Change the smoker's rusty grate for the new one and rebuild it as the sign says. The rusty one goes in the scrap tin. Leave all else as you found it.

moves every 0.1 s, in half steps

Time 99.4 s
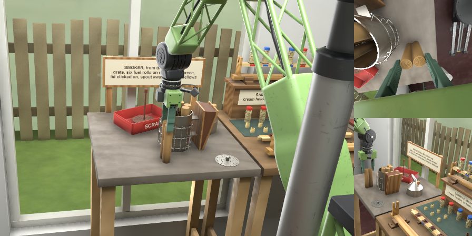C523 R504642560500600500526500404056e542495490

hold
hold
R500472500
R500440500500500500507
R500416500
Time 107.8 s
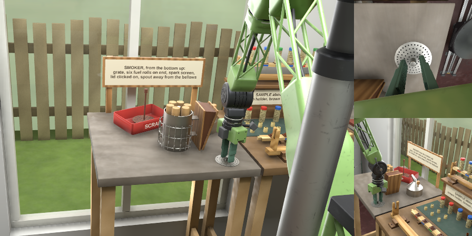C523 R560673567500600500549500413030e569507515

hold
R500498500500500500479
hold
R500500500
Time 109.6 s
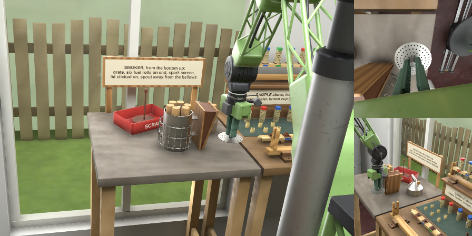C523 R560647567500600500549500413013e571494499

R500402500
R497404502
R487418506500502500500
R474438513500504500500
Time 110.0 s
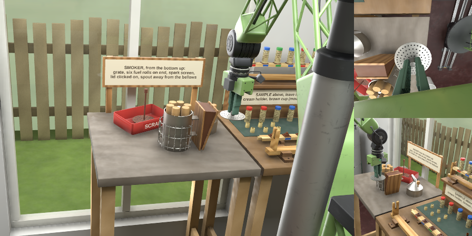C523 R558628568500600500548500412013e573486486

R449464525500508500500
R428484534500512500500
R415500541500512500500
R413504541500514500500
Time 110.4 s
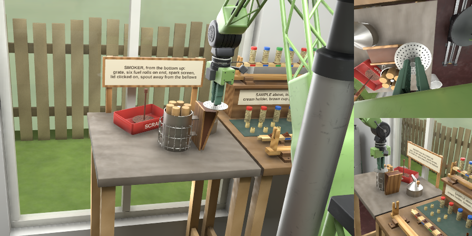C523 R542624576501600500540499408013e566488488

R409506543500514500500
R409504543501514502500
R412504544501514502500
R417504540500514500500
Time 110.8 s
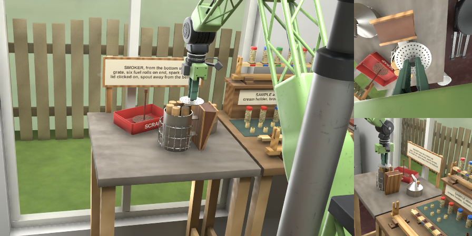C523 R522625586501600500529499404013e555495496

R434504532500512500500
R455502520501508502500
R477500510
hold
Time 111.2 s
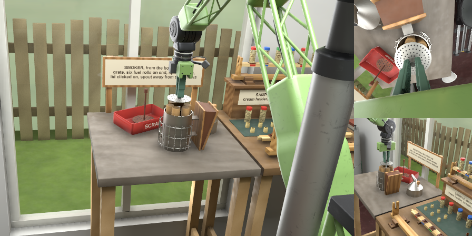C523 R514626589500600500525500403013e549499500

R500500500
hold
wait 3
R500514500
R502526499
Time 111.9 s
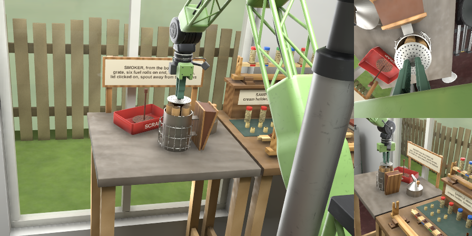C523 R514628589500600500525500403013e549499500

R502528499
R500520500
R500512500
R500504500
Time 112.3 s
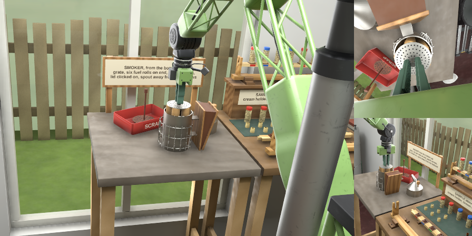C523 R514632589500600500525500403013e548501502

hold
hold
R500500500500500500515
hold
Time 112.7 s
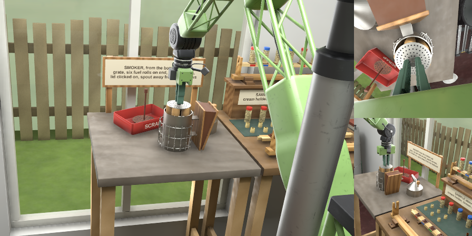C523 R514632589500600500525500403017e548501502

hold
hold
hold
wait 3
R500474500
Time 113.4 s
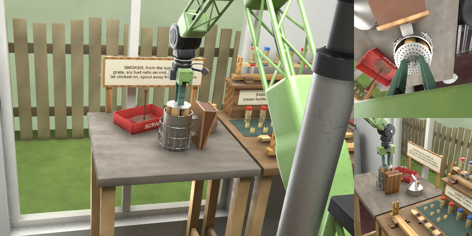C523 R514631589500600500525500403028e548501502

R502450503500500500512
R511452514
R522472534
R535490554
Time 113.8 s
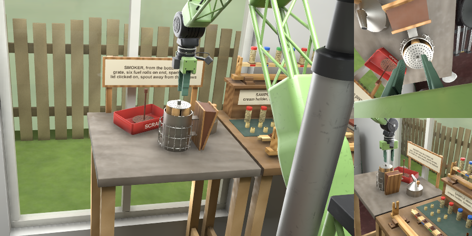C523 R517622595500600500525500403040e551499501

R547500570
R555506579
R556504581
R556504581
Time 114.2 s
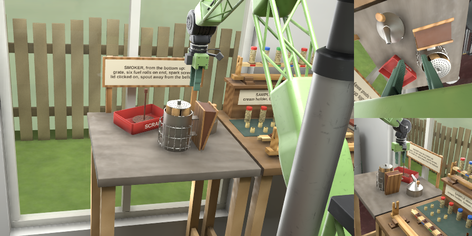C523 R529623612500600500525500403040e556506511

R554508582
R552510579
R550516573
R540534557
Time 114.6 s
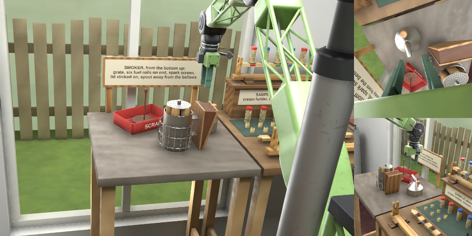C523 R541626629500600500525500403040e562516524

R525552539
R510552520
R505544506
R503524500
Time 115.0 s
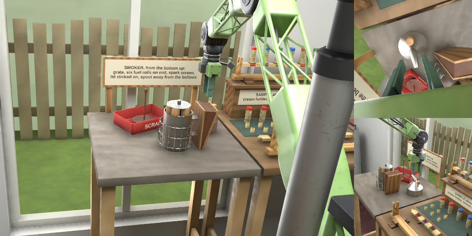C523 R543637633500600500525500403040e563523530

R500508500
hold
hold
hold
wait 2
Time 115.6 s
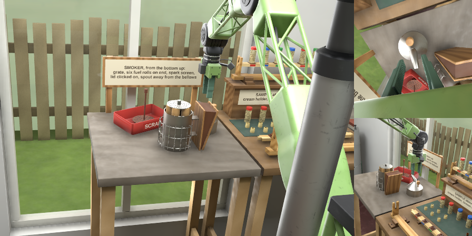C523 R543637633500600500525500403040e563523530

R500518500500498500500
R500538500500496500500
R500550500
R502550499
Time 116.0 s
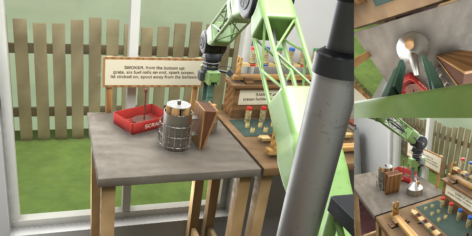C523 R543645632500600500526500404040e562525533

R500546500
R500536500
R500518500
hold
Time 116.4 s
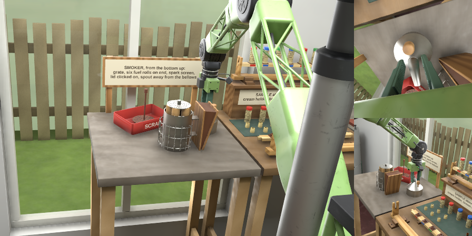C523 R543651633500600500526500404040e562529535

hold
R500500500500500500460
hold
hold
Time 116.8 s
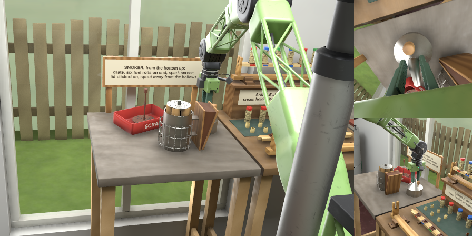C523 R543651633500600500526500404025e562529535

hold
hold
hold
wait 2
R500468500
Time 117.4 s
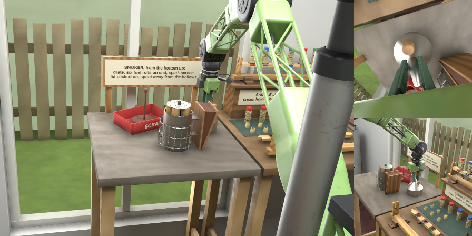C523 R543651633500600500526500404024e562529535

R500432500
R500406497
R500396500
R500392500
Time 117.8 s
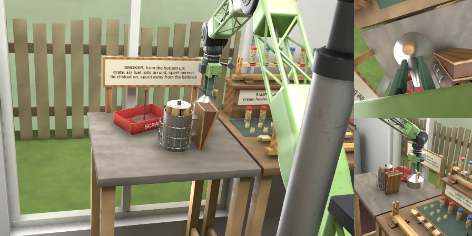C523 R543633633500600500526500404024e563522529

R500390500
R498394501
R500398500
R500418500
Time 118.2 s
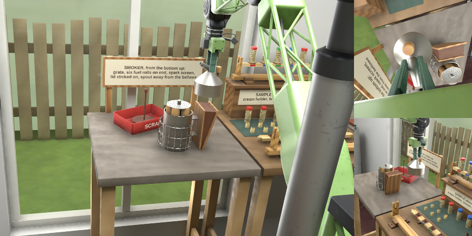C523 R543609632500600500526500404024e564515523

R500442500
R500472500
hold
hold
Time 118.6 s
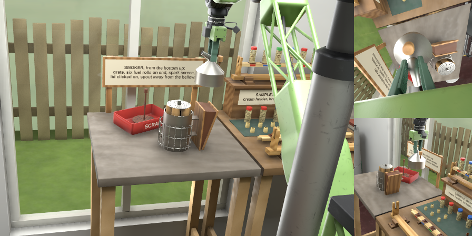C523 R543601632500600500526500404024e565513522

hold
hold
R483500475
R465500449
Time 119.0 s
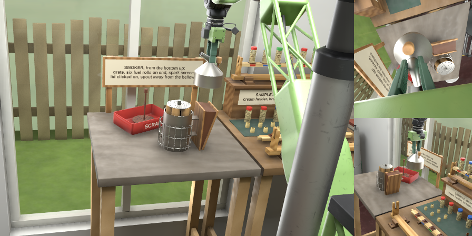C523 R541602629500600500526500404024e564512520

R450496427
R444498419498502501500
R442498413
R442498413
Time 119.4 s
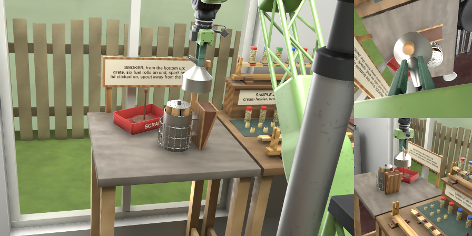C523 R528602611500600500525500403024e559502507

R442500413500502500500
R442500416
R449500426
R460508440
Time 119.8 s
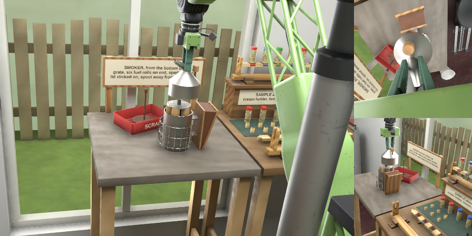C523 R516602593500600500525500403024e554494494

R475526461
R486542483
R495550497
R500546500
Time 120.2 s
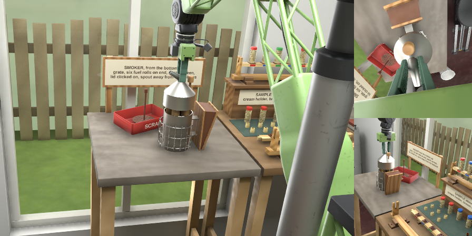C523 R514612589500600500524500403024e552494494

R502534499
R500524500
R500518500
R501518502
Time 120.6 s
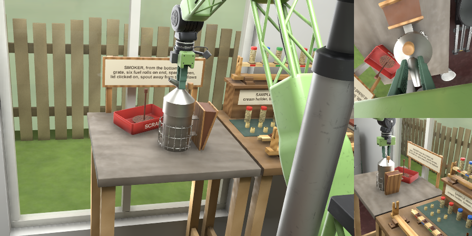C523 R514617589500600500525500403024e551496496

R500512500
hold
hold
hold
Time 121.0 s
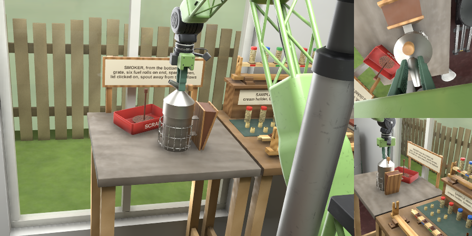C523 R514619589500600500525500403024e550497497

R500506500
R500512500
R501514502
R501520502
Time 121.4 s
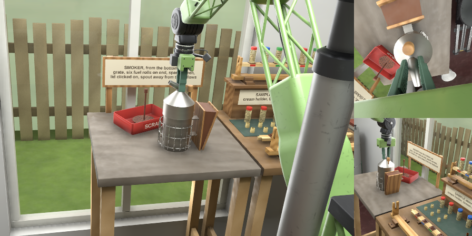C523 R514619589499600500525500403024e550497497

R500526500
R500532500
hold
hold
R500520500
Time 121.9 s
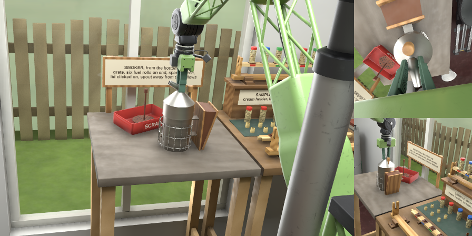C523 R514620589499600500525501403024e550497497

R500512500
R500502500
R500496500
R500494500
hold
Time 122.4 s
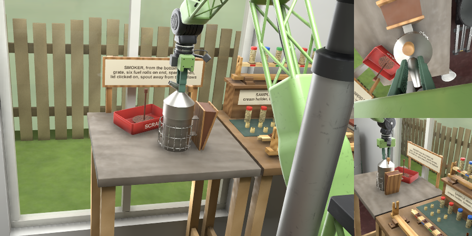C523 R514620589500600500524500403024e550497497

hold
R500498500
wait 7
R500500500500500500522
hold
hold
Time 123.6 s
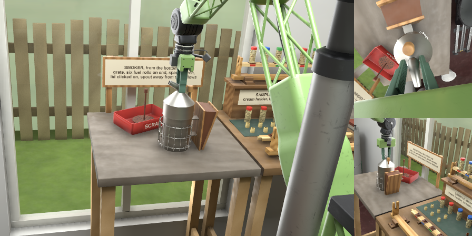C523 R514620589500600500524500403036e550497497

hold
R500494500
R500470500
R500444500
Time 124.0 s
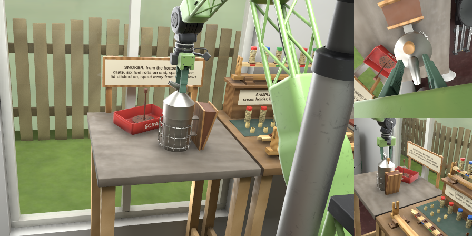C523 R514617590500600500524500403046e551496496

R502426499
R501420494
R504424479
R509438463500500500540
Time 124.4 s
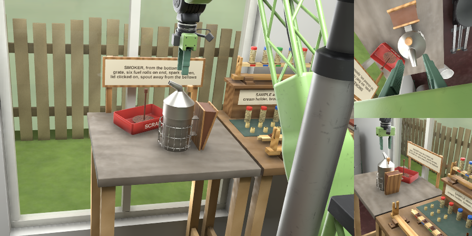C523 R514600587500600500524500403046e553491489

R514452443500500500540
R516464434500500500540
R515474445500500500540
R510484464498500501532
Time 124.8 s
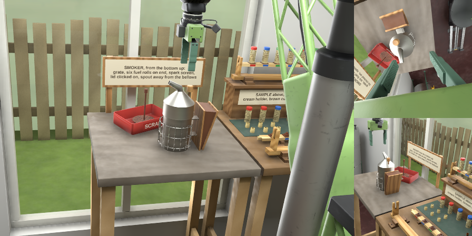C523 R518591575500600501524501403086e558483476

R504494482
R502498493
hold
hold
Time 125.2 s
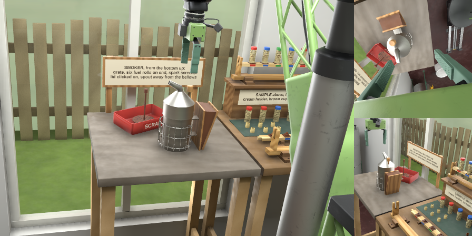C523 R518590572499600500524500403104e559482474

hold
hold
hold
hold
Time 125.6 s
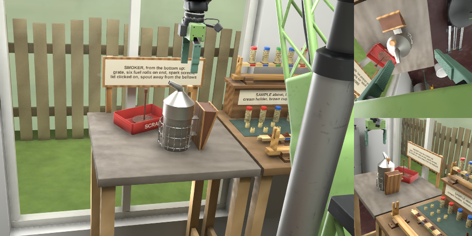C523 R518590572499600500524500403104e559482474

hold
hold
hold
hold
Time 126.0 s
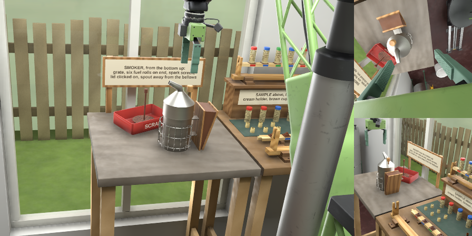C523 R518590572499600500524500403104e559482474

done
